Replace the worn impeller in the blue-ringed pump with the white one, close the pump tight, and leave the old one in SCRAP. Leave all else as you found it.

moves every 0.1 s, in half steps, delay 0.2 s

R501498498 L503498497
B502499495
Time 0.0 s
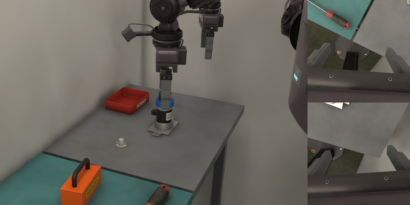C524 R543608597500600500499500600110e617519595 L507603494500600500499500600110e561505438

B506498484
B512495468
B517493454
L499502502 B522490442
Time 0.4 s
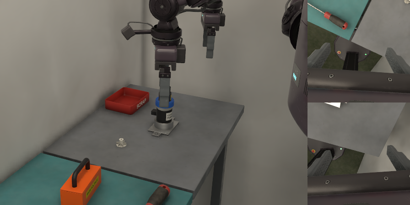C524 R545607600500600500503500600110e618519596 L506603498500600500502500600110e559505439

B524489435
R504498499 B525488432
B525489433
B523490437
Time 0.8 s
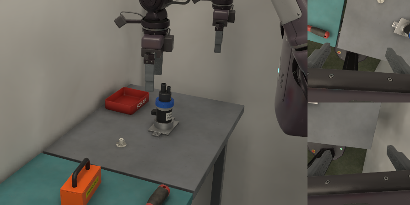C524 R557608616500600499521500598110e627519598 L500603523500600500521500598110e543505454

B520491445
B515493458
B510496473
B504498488
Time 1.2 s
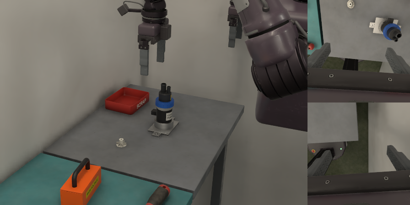C524 R573608630500600500538500592110e640519599 L500603548500600500538500592110e529504474

hold
hold
hold
hold
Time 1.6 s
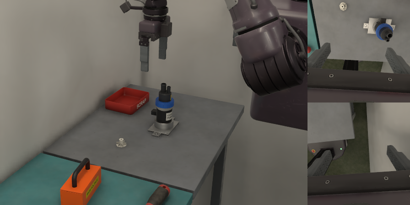C524 R577607631500600500541500591110e643519598 L501603553500600500541500591110e526504479

hold
hold
hold
hold
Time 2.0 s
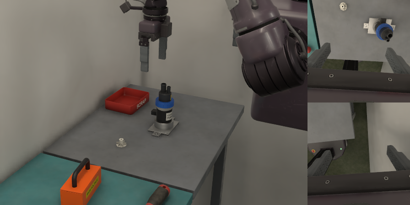C524 R576608632500600499541500591110e642519599 L501603553500600500541500591110e526505479

hold
Le488508503
Le473514501
Le469518500
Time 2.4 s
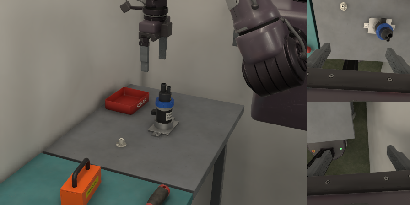C524 R577607631500600500541500591110e643519599 L501603553500600500541500591110e526505479

Le469518500
R488498495500500500460 L505508505500488500466
R469498492500500500460 L514522521500470500500e477530531
R444500492500500500460 L520538538500452500500
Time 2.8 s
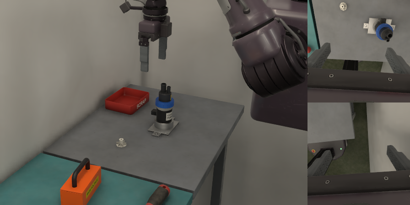C524 R576608631500600500541500591110e642519599 L501603553500600500540500592110e520508478

R419500490500500500460 L523548550500438500500
R406500488500500500460 L527552555500432500500
R403498486501500502462e414486529 L526552553500432500500
R405496486501500502500 L527546547501436502500
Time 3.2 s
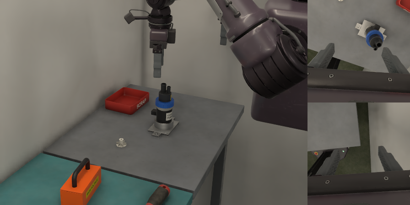C524 R562608630501600499541500591068e633519605 L505612562500600499501501600087e515515487

R405496484 L525540541502444501500
R415496485e417502516 L518528528502462499500
R433496489e436508515 L507510511500482500500
R458498490e456504507
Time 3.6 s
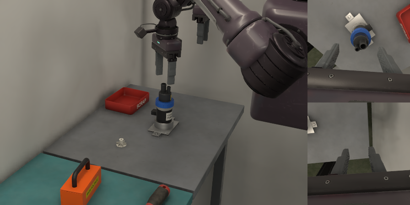C524 R541608627501600500541500591038e614516610 L510622573500600499458501591076e514526499

R484498494e478502502
L503498495
hold
hold
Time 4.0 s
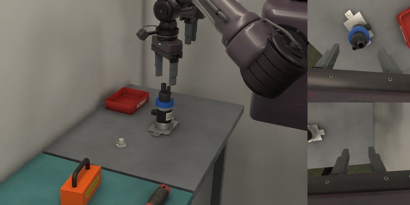C524 R533608626500600500541500591038e605517611 L510623574500600499454501589076e515528501

hold
hold
R501496496 L500498494
R502496493
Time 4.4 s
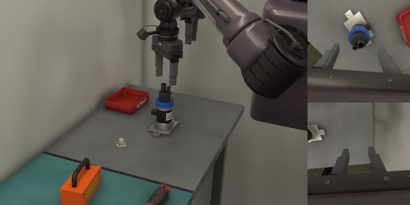C524 R533608626500600499541500591038e605517611 L510623574500600499454501589076e515528501

hold
hold
hold
L501526498
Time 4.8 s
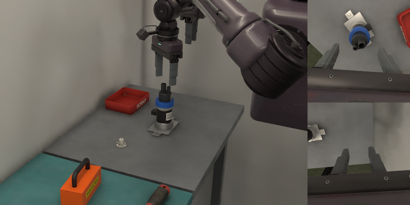C524 R533607626500600500541500591038e606517611 L510623574500600499454501589076e514528500

L501554498
L501572498
L499578498502500499460e482552519
L501566498502500499460e479556516
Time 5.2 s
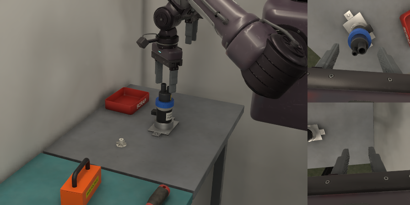C524 R533607626500600500541500591038e606517611 L510631574500600499454501589076e513531502

L501544498501500502460e484548510
L501520496501500502500
L503504495500500500460
L503500495500500500490
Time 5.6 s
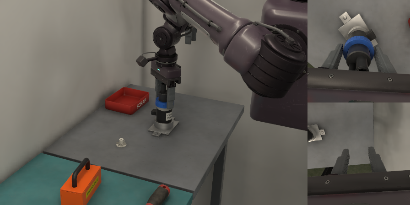C524 R533608626500600500541500591038e606517611 L510644574500600499454500589058e509542504

L503500495500500500490
L503500495500500500490
R501498498
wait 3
L503500495500458500500
L503500495500414500500
L501500496500398500500
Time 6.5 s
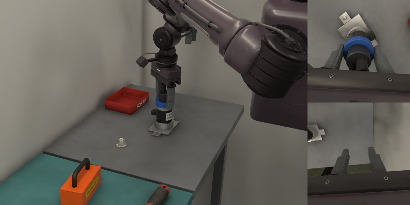C524 R533608626500600500541500591038e606517611 L510644574500600500454500589057e509542504

L501500498500394500500
L501500498500394500500
L501500498500394500500
L501500498500394500500e496516501
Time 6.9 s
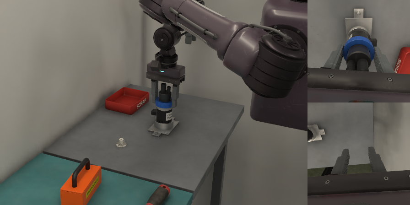C524 R533607626500600500541500591038e606517611 L510644574500600500408500538057e506548504

L501500498500396500500e498510501
L499500496500396500500e501504502
L499500496500396500500e503500503
L499500496500396500500e501506502
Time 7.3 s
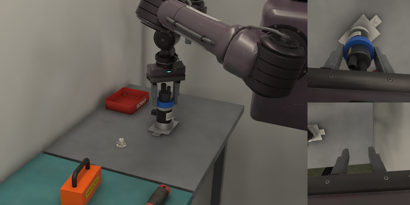C524 R533607626500600500541500591038e606517611 L511644574500600500408500461057e504552503

L499500496500396500500e501506502
L499500496500396500500e505496505
L499500496500394500500
L499500496500396500500e503504505
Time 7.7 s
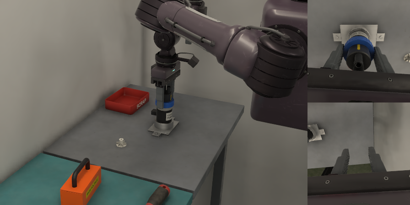C524 R533608626500600499541500591038e605517611 L511643574500600500453500412057e504552503

L499500496500396500500e503500503
L498500494500396500500e503502505
L498500494500394500500e503502505
L498500494500396500500e503502505
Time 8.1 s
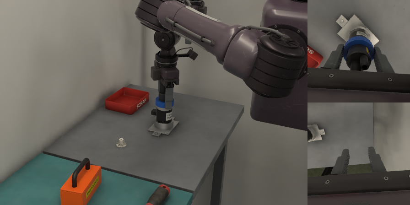C524 R533607626500600500541500591038e605517611 L511643574500600501538501408057e504552503

L498500494500396500500e503504505
L498500494498396501500e505502505
L498500494498396499500e503504503
L500500494500394500500e503502505
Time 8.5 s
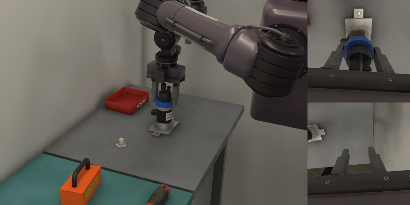C524 R533608626500600500541500591038e605517611 L511643575500600501592501462057e503552503

L500500494499398498510
L500500494499424498500e502512506
L500500494500452500500
L500500494500476500500
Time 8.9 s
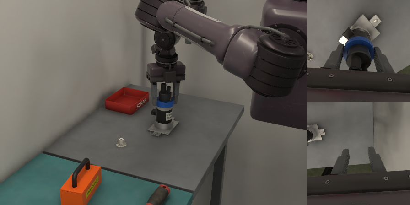C524 R533608626500600500541500591038e605517611 L510643574500600500593500537057e503553503

hold
hold
hold
hold
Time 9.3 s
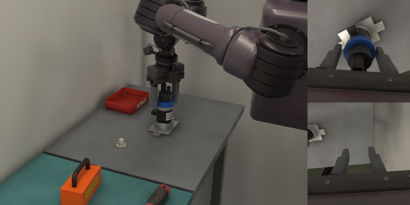C524 R533607626500600500541500591038e606517611 L510644574500600500582500557067e503554503

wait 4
L503498497
hold
hold
hold
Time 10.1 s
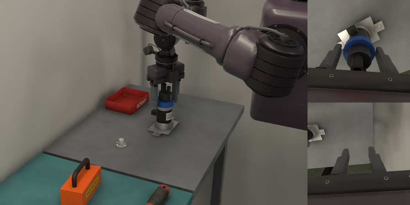C524 R533607626500600500541500591038e606517611 L511643574500600500582500557067e503554503

L501498496500546500500
L501498498500592500500
L501498498500610500500e517472508
L501500498500610500500
L501498496500610500500
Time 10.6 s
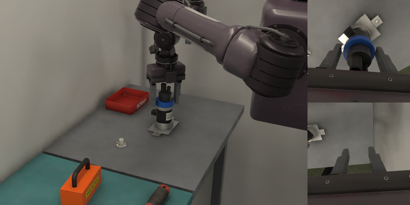C524 R533607626500600500541500591038e606517611 L511643574500600500597500526067e504552503

L501498496502610499500e519470508
L501498498502610499500
L503498497500610500500e514484507
L503498497500608500500e507496504
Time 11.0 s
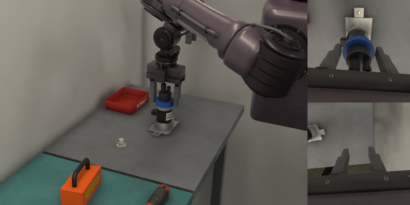C524 R533607626500600500541500591038e606517611 L510643574500600500584500446067e507545504

L499500498502608499500e505498505
L499500496500610500500e503502503
L501498496500610500500e503504503
L503498497502610499500e503504505
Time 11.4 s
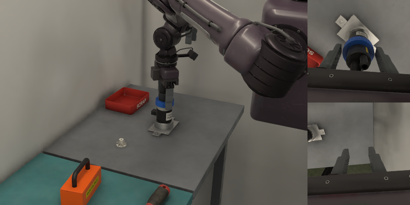C524 R533608626500600500541500591038e606517611 L511643574500600500526500404067e509542504

L501498498502610499500e501504502
L501498496500610500500e501506504
L501498496500610500500e503504505
L501498498502610499500e503502505
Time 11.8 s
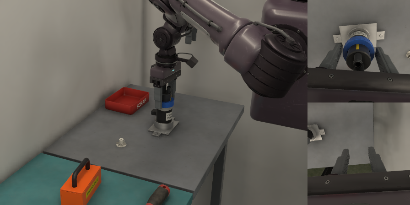C524 R533607626500600500541500591038e606517611 L511643574501600500438500422067e509542504

L501500498502610499500e503502503
L501500496500610500500e503504503
L501498496500610500500e501506504
L501498498502610499500e501504504
